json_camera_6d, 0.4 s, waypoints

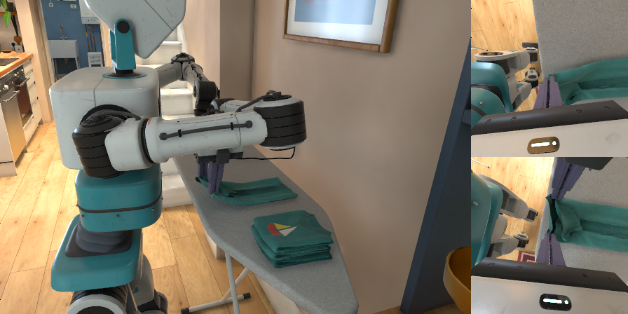R -65 93 1025, -14 81 56, 92 -11 38, 4. L -106 50 1121, -6 96 27, 92 -5 39, 3. Base. Camera 1434, 2 -93 -38
{"right": {"position": [-0.065, 0.093, 1.025], "rotation": [-0.371, -0.570, 0.733, 0.918, -0.105, 0.383], "gripper": 0.004}, "left": {"position": [-0.106, 0.050, 1.121], "rotation": [-0.393, -0.272, 0.878, 0.917, -0.051, 0.395], "gripper": 0.003}, "base": [0.000, 0.000, 0.000]}

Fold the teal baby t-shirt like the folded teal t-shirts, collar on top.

{"right": {"position": [-0.063, 0.070, 1.016], "rotation": [-0.382, -0.567, 0.730, 0.916, -0.131, 0.378], "gripper": 0.002}, "left": {"position": [-0.105, 0.028, 1.113], "rotation": [-0.388, -0.269, 0.881, 0.920, -0.056, 0.388], "gripper": 0.006}, "base": [0.000, 0.000, 0.000]}
